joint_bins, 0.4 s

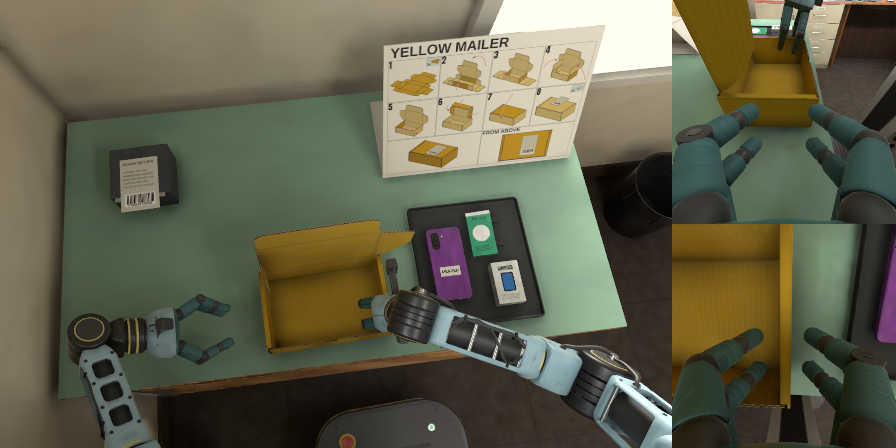R joints 25 9 -61 98 15 -94 152, 397 23 64, 24 4 -97, 0 -100 -4, 36, tips 18 -26 131, 19 26 131, -19 26 131, -19 -26 131. L joints 11 38 4 58 98 -104 -21, 406 330 100, 0 -92 -40, -100 0 0, 44, tips 19 30 131, 19 -30 131, -19 -30 131, -19 30 131. Torso joints 795. Base. Camera 237 163 1104, 31 -7 -95, -17 -99 1

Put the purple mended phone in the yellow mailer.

132 129 126 131 132 125 131 84 128 128 128 128 128 128 128 128 128 128 128 128 128 128 128 128 128 128 128 100 128 128 128 128 128 128 128 128 128 128 128 128 128 128 128 128
